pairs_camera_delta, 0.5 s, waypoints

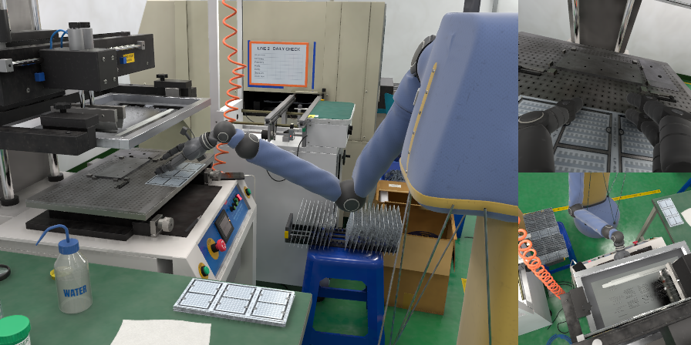R -339 -29 1778, -84 42 35, 17 -42 89, 73, tips 0 -48 177, 15 46 178, -15 48 178. Camera 1413, 1 -95 -32

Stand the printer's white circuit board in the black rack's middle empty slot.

position x=+23 y=+7 z=-4 rotation rx=-0.6 ry=-0.9 rz=-0.8 grip=-3 thumb thumb_x=+0 thumb_y=+1 thumb_z=+0 index index_x=+0 index_y=+0 index_z=+0 middle middle_x=+0 middle_y=-4 middle_z=-1
